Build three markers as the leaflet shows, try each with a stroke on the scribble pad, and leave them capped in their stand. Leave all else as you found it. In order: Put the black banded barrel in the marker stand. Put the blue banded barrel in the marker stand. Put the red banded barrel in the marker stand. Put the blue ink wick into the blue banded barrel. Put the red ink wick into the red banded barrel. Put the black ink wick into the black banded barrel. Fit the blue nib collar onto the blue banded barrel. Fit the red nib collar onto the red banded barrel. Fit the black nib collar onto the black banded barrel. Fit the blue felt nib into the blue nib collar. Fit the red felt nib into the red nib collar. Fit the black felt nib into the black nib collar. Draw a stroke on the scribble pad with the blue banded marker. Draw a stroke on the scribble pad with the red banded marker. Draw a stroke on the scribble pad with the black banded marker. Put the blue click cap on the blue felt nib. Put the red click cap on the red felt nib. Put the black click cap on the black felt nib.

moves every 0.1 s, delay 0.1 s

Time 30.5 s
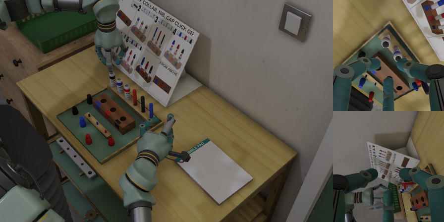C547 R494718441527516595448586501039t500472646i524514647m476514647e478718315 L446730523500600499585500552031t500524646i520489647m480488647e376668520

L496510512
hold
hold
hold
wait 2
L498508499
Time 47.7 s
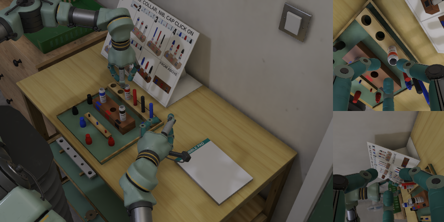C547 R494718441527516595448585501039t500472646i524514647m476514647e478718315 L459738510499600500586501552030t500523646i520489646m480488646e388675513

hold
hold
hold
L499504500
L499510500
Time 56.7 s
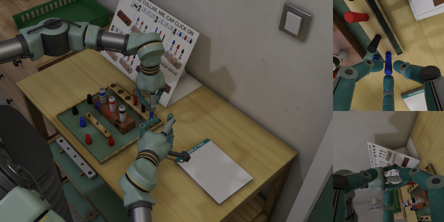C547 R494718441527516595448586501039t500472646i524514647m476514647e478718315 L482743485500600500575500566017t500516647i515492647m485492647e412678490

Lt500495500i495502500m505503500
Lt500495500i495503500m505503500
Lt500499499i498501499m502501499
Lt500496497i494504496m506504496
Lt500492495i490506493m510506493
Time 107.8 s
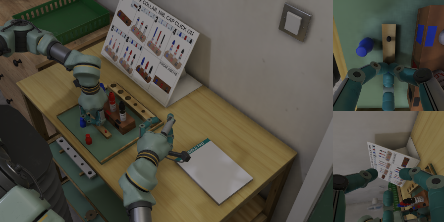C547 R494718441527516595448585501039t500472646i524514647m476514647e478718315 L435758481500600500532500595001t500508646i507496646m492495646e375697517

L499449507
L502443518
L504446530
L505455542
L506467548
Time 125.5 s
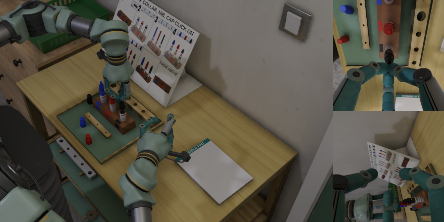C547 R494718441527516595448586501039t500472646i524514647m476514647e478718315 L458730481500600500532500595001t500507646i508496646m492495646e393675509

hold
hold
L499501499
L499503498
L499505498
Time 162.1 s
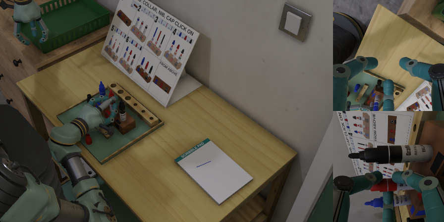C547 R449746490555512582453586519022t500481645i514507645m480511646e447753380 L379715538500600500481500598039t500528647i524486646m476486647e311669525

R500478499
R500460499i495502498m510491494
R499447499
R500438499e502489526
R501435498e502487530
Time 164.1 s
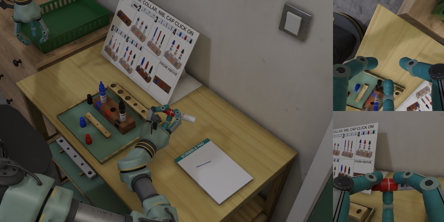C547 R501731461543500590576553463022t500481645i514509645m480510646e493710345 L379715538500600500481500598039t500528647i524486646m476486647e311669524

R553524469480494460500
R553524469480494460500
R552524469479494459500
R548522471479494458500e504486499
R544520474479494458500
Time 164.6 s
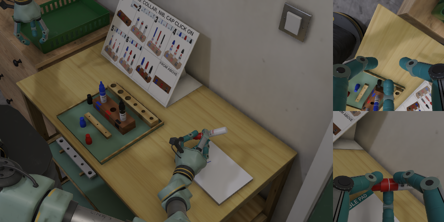C547 R524742448536504593593485465022t500482645i515509645m481511646e495700335 L379715538500600500481500598039t500528647i524486646m476486647e311669524

R538517478482494464500
R532516481485495472500
R525515485491497483500
R518513488
R510509493
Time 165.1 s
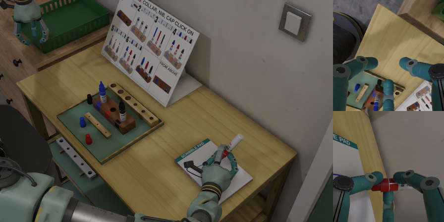C547 R541752438532510594577439481022t500482645i515509645m481511646e496697338 L379715538500600500481500598039t500528647i524486646m476486647e311669524

hold
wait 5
R499498500
hold
hold
R497503499
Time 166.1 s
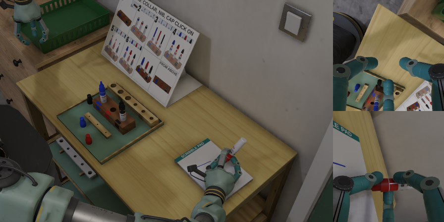C547 R542753438532511594577439481022t500482645i515509645m481511646e496698338 L379715538500600500481500598039t500528647i524486646m476486647e311669524

R496508498
R492510496
R488506494
R484502492
R482500491
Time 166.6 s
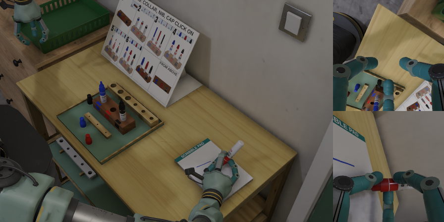C547 R540756437532511594577439481022t500482645i515509645m481511646e495700338 L379715538500600500481500598039t500528647i524486646m476486647e311669524

R481500491
R481500491
R481500491t499505499i497500500m511491494
R482499491
R482495491
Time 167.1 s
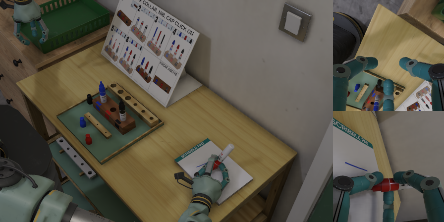C547 R532756433532511594577439481022t500482645i515509645m481511646e494700332 L379715538500600500481500598039t500528647i524486646m476486647e311669524

R482490493
R481483501
R480479511e502492499
R481480516
R484485516
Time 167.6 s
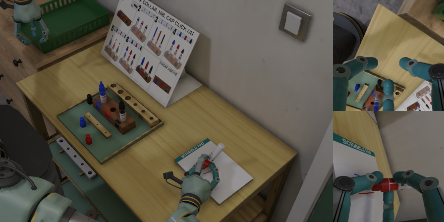C547 R524752432532511594577439481022t500482646i515509646m481511646e493698327 L379715538500600500481500598039t500528647i524486646m476486647e311669524

R490491510
hold
R498498500
hold
hold
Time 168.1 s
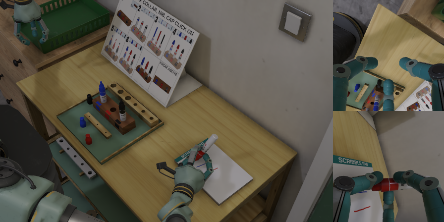C547 R520748437532511594577439481022t500482646i515509646m481511646e493696328 L379715538500600500481500598039t500528647i524486646m476486647e311669524

hold
R495493503
R489487507501500501500
R483482512504502507500
R478481515508504516500
R474481519513506528500
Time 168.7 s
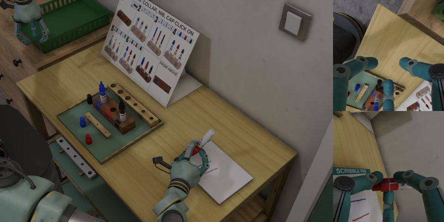C547 R516744440533510594579443478022t500482646i515509646m481511646e493696328 L379715538500600500481500598039t500528647i524486646m476486647e311669524

R470481521517507537500t499506497i497501499m510490494
R464478526520508542500
R458475530521509543500e500521526
R455472533522509543500e499525533
R454471533521509543500
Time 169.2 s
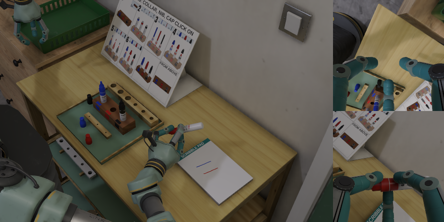C547 R499733453541504591591512459022t500482645i514509646m481510646e493704336 L379715538500600500481500598039t500528647i524486646m476486647e311669524

R454472533521509544500
R454471533521509544500
R454472533521509544500
R454471533521509543500
R454471533521509543500
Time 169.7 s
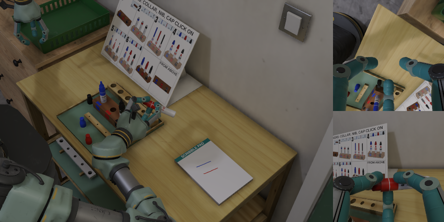C547 R481722466549506587558572462022t500482645i514509646m480510646e489718352 L379715538500600500481500598039t500528647i524486646m476486647e311668524

R455470533521510543500
R455471533521510544500
R456472532521509544500
R460476528521509543500
R466483523520509541500
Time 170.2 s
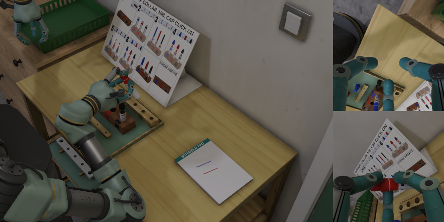C547 R461710482554514583493599487022t500482645i514509646m481510646e467739383 L379715538500600500481500598039t500528647i524486646m476486647e311668524

R471496520516508533500
R475509517512505523500
R482529512506503512500
R489545507503501505500e498512481
R495554502
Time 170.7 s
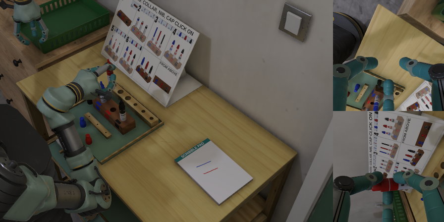C547 R450714490555521581454588508022t500482645i515509646m481510646e442748397 L379715538500600500481500598039t500528647i524486646m476486647e311668525

R499553499
R500542498
R500530498
R499516499
hold
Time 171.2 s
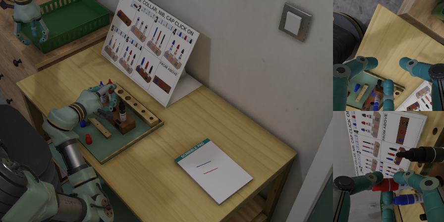C547 R449734491555520581454588509022t500482645i515509646m481510646e444753386 L379715538500600500481500598039t500528647i524486646m476486647e311669525

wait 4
R500498498
hold
hold
Rt499505498i497500499m511492495
hold
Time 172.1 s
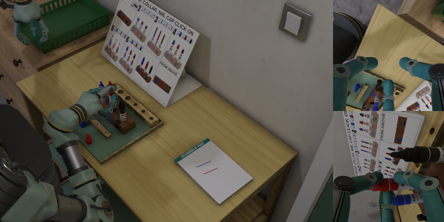C547 R449735491555521581454588509022t500482645i515509646m481510646e445753385 L379715538500600500481500598039t500528647i524486646m476486647e311669525

hold
R500500497
R499501496
R499503496
R499504497
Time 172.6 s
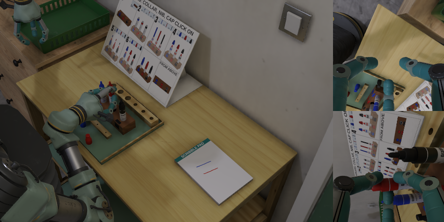C547 R449736490554521581454588509022t500482645i515509646m481511646e445753385 L379715538500600500481500598039t500528647i524486646m476486647e311669525

R500507497t499505498m511491494
R500508498
R500506498
hold
hold
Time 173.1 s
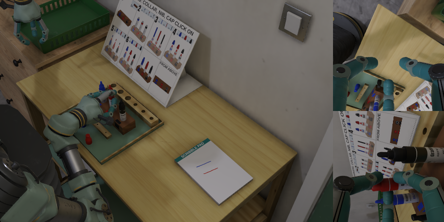C547 R449739490555521581454588509022t500482645i515509646m481511646e444754383 L379715538500600500481500598039t500528647i524486646m476486647e311669525

hold
R500504499
R501510499499500500500
R501514499499500501500
R501514499499500501500t499504498m508493496
R500509499t500501500i499500500m503498499
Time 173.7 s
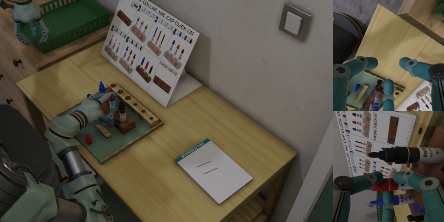C547 R449742490554521581453588508022t500482645i515509646m481510646e444754382 L379715538500600500481500598039t500528647i524486646m476486647e311669525

Rt500499500i501500500m500501500
Rt500498500i502501500m498501500
R500499498t500497500i503502500m498501500
Rt500496500i504503500m497501500
Rt500494501i507504501m496502500
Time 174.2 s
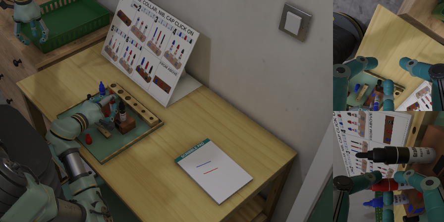C547 R449745490554522581453588508027t500479646i516510646m478512646e444754381 L379715538500600500481500598039t500528647i524486646m476486647e311669525

Rm497502500
Rt500496500i505502500m500501500
Rt500498500i503501500
Rm501500500
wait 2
R497494494
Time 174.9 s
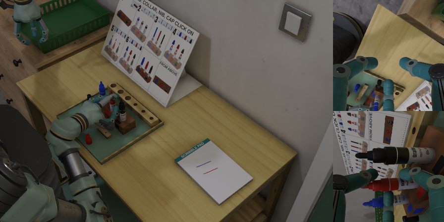C547 R449745490554522581453588508039t500472646i524514646m476514646e444754381 L379715538500600500481500598039t500528647i524486646m476486647e311669525

R493490488
R490483481
R492480475501500500500
R505483470505501500500
R518491467509501500500
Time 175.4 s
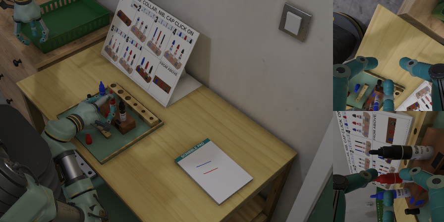C547 R446739483554522581453588508039t500472646i524514646m476514646e443756377 L379715538500600500481500598039t500528647i524486646m476486647e311669525

R524497471510501500500e524496464
R521499478508501500500
R512499487505500500500
hold
R500499498501500500500
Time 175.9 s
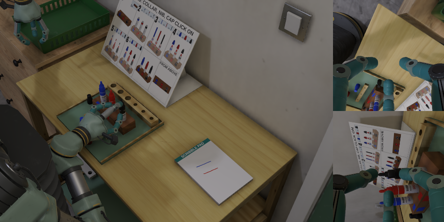C547 R454738473555512583453586519039t500472646i524514646m476514646e450755365 L379715538500600500481500598039t500528647i524486646m476486647e311669525

hold
hold
hold
hold
hold
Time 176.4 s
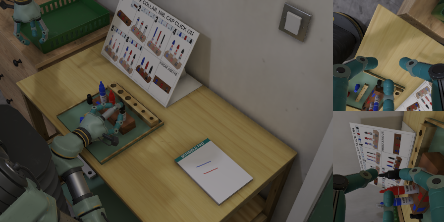C547 R454738473555512583453586519039t500472646i524514646m476514646e450755365 L379715538500600500481500598039t500528647i524486646m476486647e311669525

R500500499
hold
hold
hold
R503504502
R506510506
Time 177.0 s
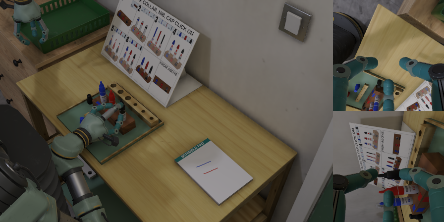C547 R454738473555512582453586519039t500472646i524514646m476514646e450755365 L379715538500600500481500598039t500528647i524486646m476486647e311669525

R508514510
R508515511
R507512510
R506509508
R504504505
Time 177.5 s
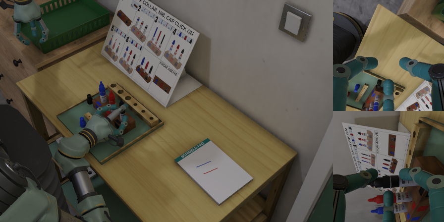C547 R458745478555512582453586519039t500472646i524514646m476514646e451754366 L379715538500600500481500598039t500528647i524486646m476486647e311669525

hold
hold
Rt500503500i497498500m503498500
Rt500504500i496498500
Rt500504500i496498500m504498500
Rt500504500i496498500m504498500
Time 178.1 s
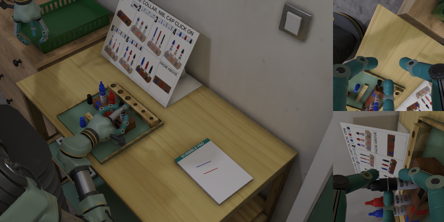C547 R458746479555512583453586519035t500475646i522513646m478513646e451754367 L379715538500600500481500598039t500528647i524486646m476486647e311669524

Rt500504500i496498500m504498500
Rt500502500i498499500m501499500
Rt500502499i496498498m504498498
Rt500505497i493496496m508495496
Rt500507497i490495495m511494495
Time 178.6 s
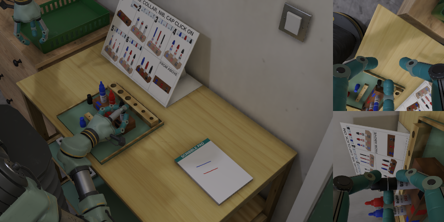C547 R458746479555512582453586519028t500479646i519511646m481511647e451754367 L379715538500600500481500598039t500528647i524486646m476486647e311669524

Ri492496496
Rt500507497i494498498m510493495
Ri495500499
Rm510492495
Rt500506498
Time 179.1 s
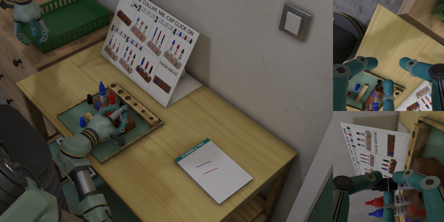C547 R458746479555512582453586519023t500480645i515507644m482511646e451754367 L379715538500600500481500598039t500528647i524486646m476486647e311669525

R500497499
R500490499
R500479499
R500465499
R501456498i494501499m509491495
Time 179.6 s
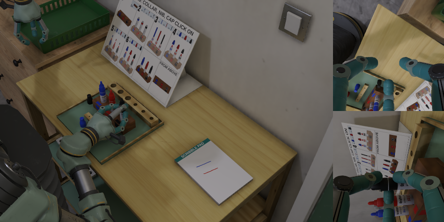C547 R459743479555512582453586519022t500481645i515508645m482511646e452754368 L379715538500600500481500598039t500528647i524486646m476486647e311669525

R505462496499499496500
R511476492496499491500
R525493485490498480500
R536502479486496471500e551469470
R548509473482494462500
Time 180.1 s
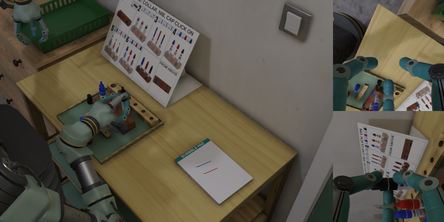C547 R464730476555510583466593511022t500481645i514508645m481510646e463747367 L379715538500600500481500598039t500528647i524486646m476486647e311669525

R553512470479493458500
R556513468478493455500
R556513468478493455500i496501498m509491495
R556513468478493455500
R556513469478493455500
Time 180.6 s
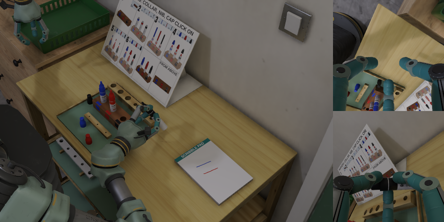C547 R488736464550502586532593480022t500481645i514509645m481510646e484725346 L379715538500600500481500598039t500528647i524486646m476486647e311669524

R556513468477493455500t499506497i497501499m510492495
R556512468477493455500
R556512468478493456500e513463479
R556512469478493456500
R556512469478493456500t499506498i498500500
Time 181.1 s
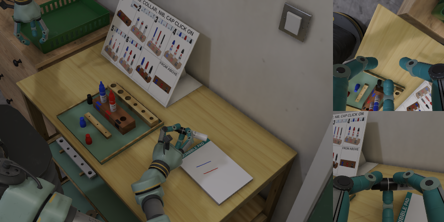C547 R510741451542500591580546462022t500481645i514509645m481510646e490710335 L379715538500600500481500598039t500528647i524486646m476486647e311669524

R555512469478493455500
R555511469478493455500
R553511470478494456500t499506497m511491494
R546509474479494459500
R535508480482495465500
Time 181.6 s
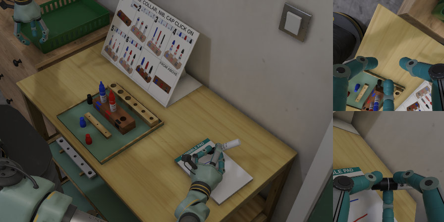C547 R535748438534505594590471469023t500481645i515509645m481510646e493701331 L379715538500600500481500598039t500528647i524486646m476486647e311669524

R524508486488496477500
R515509491
R507507495
hold
hold
